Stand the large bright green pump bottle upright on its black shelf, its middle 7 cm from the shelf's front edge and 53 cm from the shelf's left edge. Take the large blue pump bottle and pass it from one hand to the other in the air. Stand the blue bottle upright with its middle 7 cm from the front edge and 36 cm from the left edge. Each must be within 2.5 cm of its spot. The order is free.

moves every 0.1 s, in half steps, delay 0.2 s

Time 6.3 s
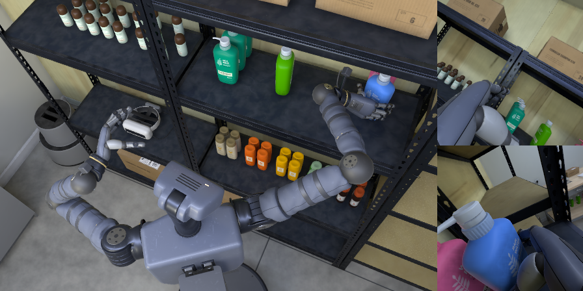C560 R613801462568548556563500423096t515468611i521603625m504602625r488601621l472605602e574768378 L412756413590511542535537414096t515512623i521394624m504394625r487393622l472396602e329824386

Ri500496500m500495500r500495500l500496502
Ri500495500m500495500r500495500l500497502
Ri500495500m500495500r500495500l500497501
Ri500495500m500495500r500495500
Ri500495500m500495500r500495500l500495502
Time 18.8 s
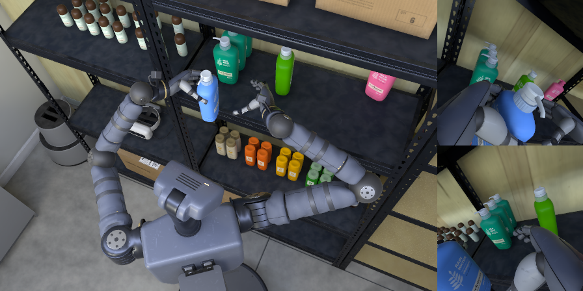C560 R497780454426551543550500587096t515478617i521616618m504617619r487617615l472612597e583785370 L466770457589539477475499403087t514503625i520399626m504403626r487403622l472404606e368809416

R528504512497534497500l499503497
R526504513496534496500
R524506513496534496500 L496496498
R525506512497536497500 Lt504461501m500519499
R527506511496536498500
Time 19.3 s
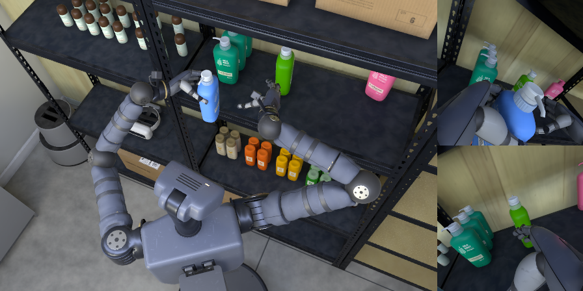C560 R505782459445555563576500565096t515478617i521616618m504617619r487617615l472611598e575768363 L466770457589539477475499403087t515503625i520399626m504404626r487403622l472404606e368809416

R526506513496534498500
R528506515494534497500e461456523
R529506516494534497500e471470536
R528508518496536498500e475478543
R528508518496536498500e475482546
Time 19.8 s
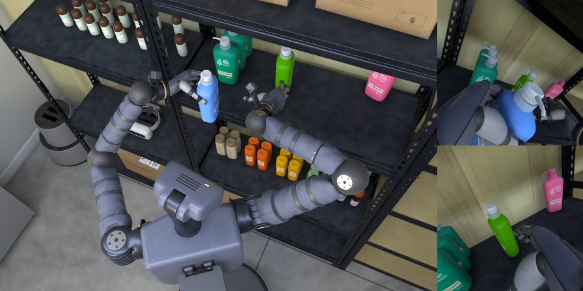C560 R514784463470559575593500537096t515478617i521616618m504617619r487617615l472611598e564754365 L466769457589539477475499403087t515504625i520399625m503404626r487404622l472404606e368809416

R526508516494534500500e476486547
R526506516494534500500e477490549
R526506516497534500500e480496552
R525508515497532500500e485500548
R524506513497528500500e482496536 Lt504462501
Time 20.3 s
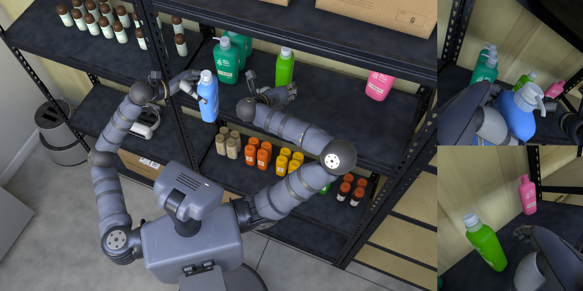C560 R522786469497563577600500504096t515478617i521616618m504617619r487617615l472611597e557749378 L466769457589539477475499403087t515504625i520399625m503404626r487404622l472404606e368809416

R518504510497520500500
R511502506497512500500
R504500502500506500500
hold
R500498497500500500500
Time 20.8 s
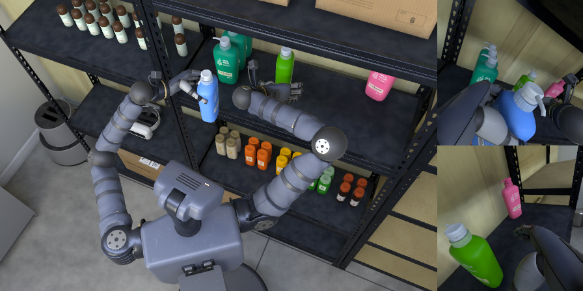C560 R529788473514565574598500482096t515478617i521616618m504617619r487617615l472611597e553748387 L466770457589539477475499403087t516504625i520399625m503404626r487404622l472404606e368809416

hold
R500500500t500504502i500497502m500495503r500497502l500492506 Lt502462501
R502502514500502500500t500505503i500496503r500496503l500490507
R506504533500504500500m500495503e496510531
R508506550500504500500i500495503m500495503r500496503l500496502e500520547
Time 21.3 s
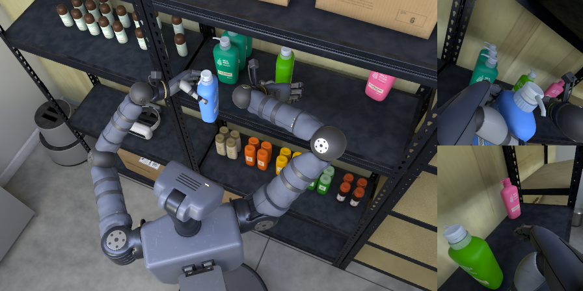C560 R529788473514565574598500481096t515478618i521615618m504616620r487616616l472610598e553748387 L466769457589539477475499403087t516504625i520399625m503404626r487404622l472404606e368809416

R512510560500504500500t500503501i500495503m500495502r500495503l500496502e490516548
R512512563500506500500t500504502i500495503m500495502r500495503e485514548
R511510558t500504502i500495502m500495501r500494502l500502499e490522551
R509506547503504500500t500503502i500494502r500494501e493520539
R508504531503504500500t500503502i500495502m500497501r500495500e491510525
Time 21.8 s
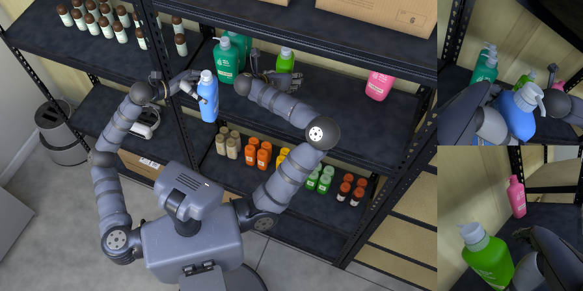C560 R532791487518566573597500476096t515485621i521609623m504608624r487609620l472599605e550752398 L466770457589539477476499403087t515504625i520399625m503404626r487404622l472404606e368809416

R502500514t500504502i500498501m500494501r500494500
R499498501500500500500t500505502i500493501r500495500l500503498
R499498496t500505501i500495500m500495500r500494500l500503498
Rt500506501i500496500m500496500r500494500l500503498
Ri500497500m500496500r500494500l500503498
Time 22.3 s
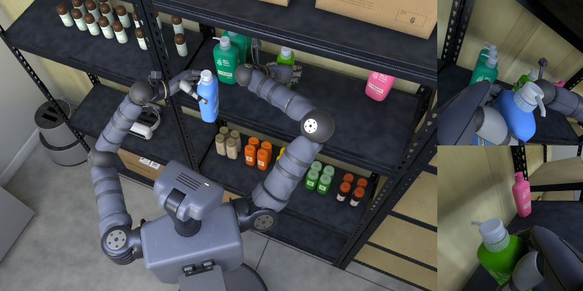C560 R533792495519566573597500474096t515490624i521601626m504600626r487600621l472602603e548754405 L466769457589539477475499403087t515504625i520399625m503404626r487404622l472404606e368809416

Ri500495500m500495500r500494500
Rm500496500r500494500
Ri500497500m500495500r500494500
Ri500496500m500495500r500494500
Rt500500499i500496500m500495500r500494500
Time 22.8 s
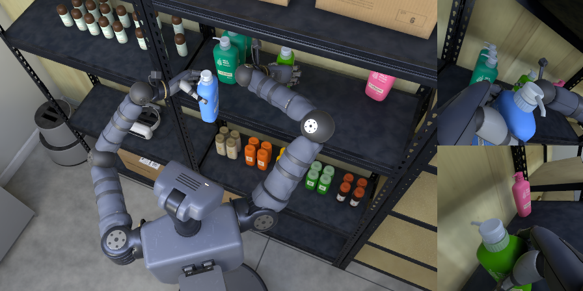C560 R533792495519566573597500474082t515496625i521593626m504594626r488591621l472607600e548754405 L466769457589539477475499403087t515504625i520399625m503404626r487404622l472404606e368809416

Rt500502500i500496500m500495500r500495500
Rt500503500i500496500m499495500r500495500
Rt500504500i500496500m499495500r500495500
Ri500496500m500495500r500500501
Rt500503500i500496500m500495500r500501500 Lt501462501r500506501
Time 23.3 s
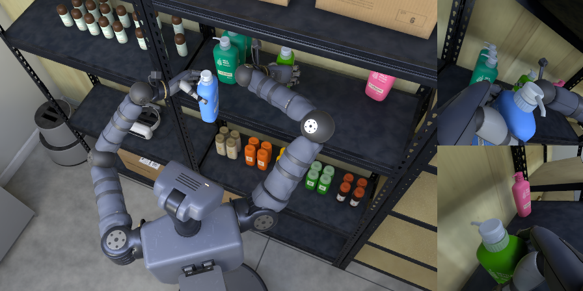C560 R533792495519566573597500474074t515498625i521588626m504587626r488584621l472607600e548754405 L466769457589539477475499403087t515504625i520399625m503404626r487404622l472404606e368809416

Rt500503500i500496500m500498500
Ri500496500m500500499
Rt500503500i501500500
Rt500503500i500501500
hold
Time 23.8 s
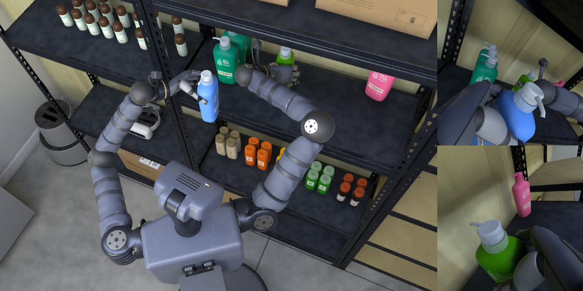C560 R533792495519566573597500474065t515503625i521583626m504583626r488583621l472607600e548754405 L466769457589539477475499403087t514504625i520399625m503404626r487403622l472404606e368809416

Rt500503500
hold
Rt500503500m500500501
Rt500503500i500501500 Lt504462501r500505501
hold
Rt500503500
hold
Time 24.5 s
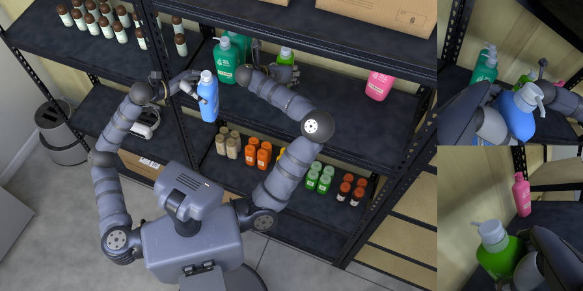C560 R533792495519566573597500474061t515508625i521584626m504584626r488584621l472607600e548754405 L466769457589539477475499403087t514504625i520399625m503404626r487403622l472404606e368809416

Rt500503500
Rt500503500
hold
Rt500506499i500496500m500497499r500499500 Lt504461501i500517503m501519500
Rt501523496i500487499m500492498r500497500
R503498497t503539490i500479497m500488497r500495500l500499501
Rt503542488i500478497m500487498r500494500
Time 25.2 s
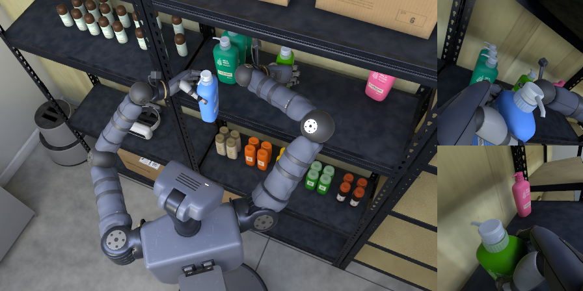C560 R533792495519566573597500474058t515512625i521585626m504584626r488583621l472607600e548754405 L466769457589539477475499403087t514504625i520399625m503404626r487403623l472404606e368809416

Rt504543486i500475495m501484497
Rr500494499l500497502
hold
hold
R500478494
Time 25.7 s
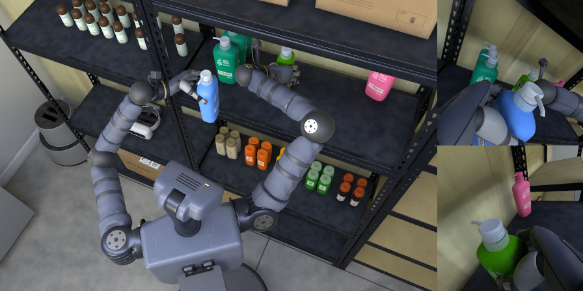C560 R533792495519566573597500474053t516514624i521583625m504583625r487581621l472605602e548754405 L466769457589539477475499403087t515504625i519399625m503404627r487404623l472404606e368809416

R502462487t503543486r501494500l500498501
R508454462501506499500
R516458430501510499500
R521472406503512500500i499476496l500502499e537500452
R525488399501514501500
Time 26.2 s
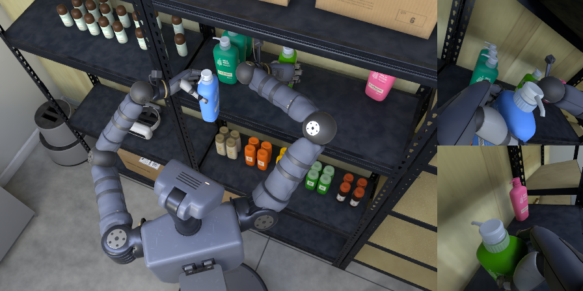C560 R535786491522566572596500471053t515514625i521582625m504583625r488581622l472602604e549753402 L466770458589539477475499403087t515504625i519399625m503404627r487404623l472404606e368809416

R530498400500516500500e531500443
R532500406500516500500e520490434
R529500415500514500500r500494499l500498501e512484431
R523498423500514500500e510490441
R516496438500512500500e510498458
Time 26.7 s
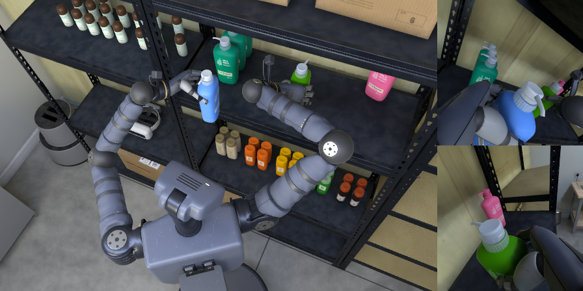C560 R544785465530565569591501459053t515514625i521582625m504583625r488582622l472604603e558752386 L466769457589539477475499403087t515504625i519399625m503404627r487404623l472404606e368809416

R511496456l500502499e502496468
R506496478499504499500e496492479
Re496494493
Rl500499500
Lt502461501m501519499r499505501
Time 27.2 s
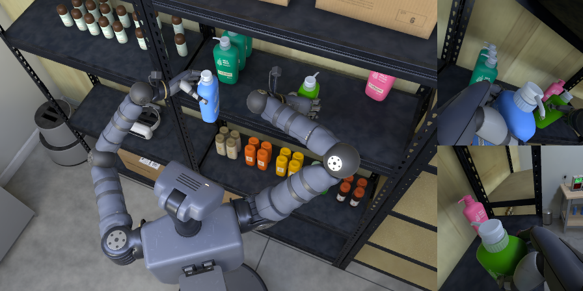C560 R548785454535566567588500453053t515514625i520582625m504583625r487581622l472604603e560751375 L466769457589539477475499403087t515504625i519399625m503404627r487404623l472404606e368809416

hold
Rm500485497l500503498
R496492490
R496492490
hold
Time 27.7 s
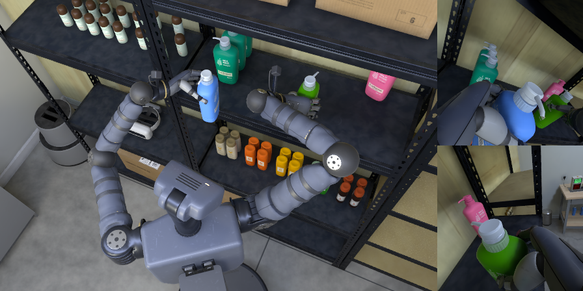C560 R548785454536566566588500453053t515514625i520583625m503583625r487581622l472604602e560750375 L466769457589539477475499403087t514504625i519399625m503404627r486403623l472404606e368809416

hold
R496504496
R496514493503500500500
R497520494504500499500
R497520494
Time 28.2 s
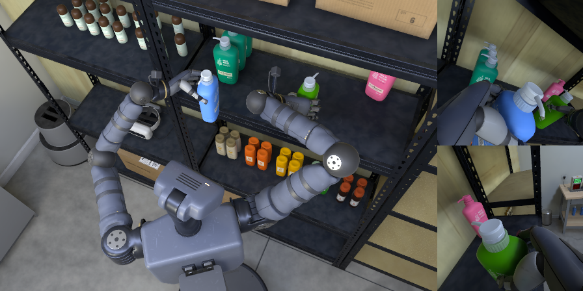C560 R548786454536566567588500453053t515514625i520583625m503583625r487581622l472605601e560750375 L466770457589539477475499403087t514504625i519399625m503404627r486403623l472404606e368809416

R497518494501500499500
R497514494501500499500
R497506494
hold
hold
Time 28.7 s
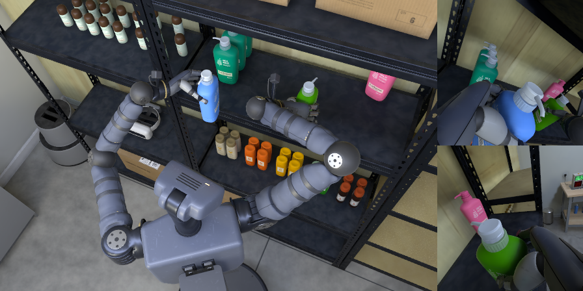C560 R548792454536563568588500453053t515514625i520583625m503583625r487581621l472605601e561752376 L466770457589539477475499403087t514504625i519399625m503404627r486403623l472404606e368809416

R499500496
R500504497t501533491i500481497m501489498r501496500 Li501517503r500504501
Rt500512499i500494500m500496500r500499500
R499502496t499499500i500501500m500501500r500501500
R499500493t499498500i499502500m499502500r499503500l500502498
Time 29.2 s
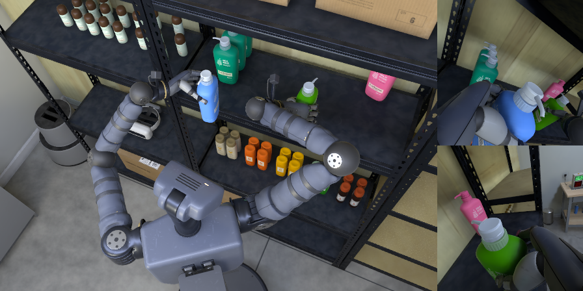C560 R548792454537563568588500453054t517514625i521583625m504582625r488581621l472605601e561752377 L466770457589539477475499403087t514504625i519399625m503404627r486403623l472404606e368809416

Rt499498500i499504500m500504500r500504500l500504497
R500498492t499498500i500505500m500505500r500505500l500505497
R500496489t498487499i500511500m500511500r500511500l499512491 L503496497
R495498483t498479498i501516500m500518500r500517500l498516485 L517500503500494500500
R488500473t498478497i500512500r500513500l498513487 L535506508501488499500
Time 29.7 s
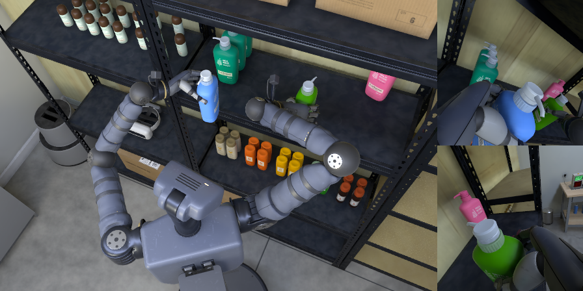C560 R547792453536564568588500453064t517508625i520588625m504587625r487586621l472610598e561752376 L466770457589539477475499403087t514504625i519399625m503404627r486403623l472404606e368809416

R479496454t499490499m501507499r500508500l499506493 L558512514501480499500
R469494438t500501501l500500501 L574516523501474499500
R462492425m500498500l501497504 L584518525501470499500
R464492424l502495505 L587520525501468499500e563476512
R490492454500500500500l502495506e494492462 L587520525501468499500e561456506
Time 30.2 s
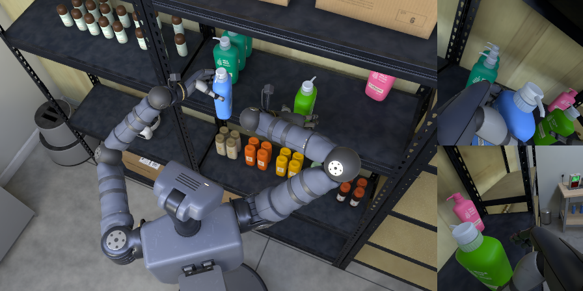C560 R542791441536564568588500453096t515489623i521602626m504602625r487601622l470623585e560750372 L480773463592538492492500400087t514504625i519399625m503404627r486403623l472404606e374808418

R519494491t500501500l501495505e500498465 L586520526501468499500e558434500
R528496512l500496504e506504483 L581518525503470497500e562430493
R525498518l500494505 L576516522501472499500e571438491
R514500512l500493506 L558512517501476499500t504461501m500519499r500503500e560448488
Rl500493505 L535506511503482500500e543458487
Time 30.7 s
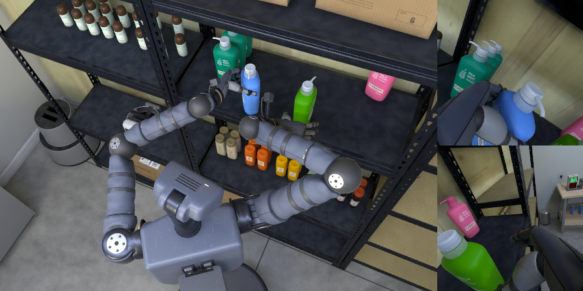C560 R543790435536563568588500453094t515492624i521602626m504601625r487602622l471616593e559749363 L504780471591536519520501402087t514504625i519399625m503404627r486403623l472404606e391796419

Rl500495504 L511498503e523476492
Rl500496503 L494494497500496500500r501504501
Rl500495504
R496498498l501493504
hold
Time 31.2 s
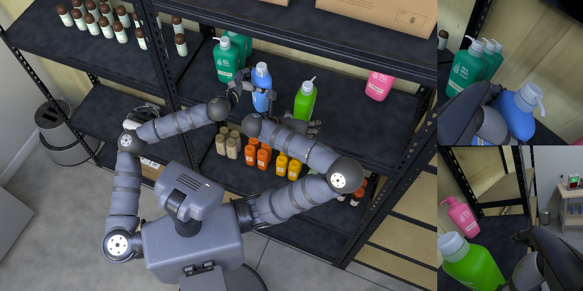C560 R544790436536563568588500453094t515492624i521602626m504601625r487602622l471607600e560750363 L511782473589536529530502405087t514504625i519399625m502404627r486403623l472404606e401787417

hold
R501500499l500499501 L503496497
R501500499l500499501 L502494496
R500500500l500500501
L497494497
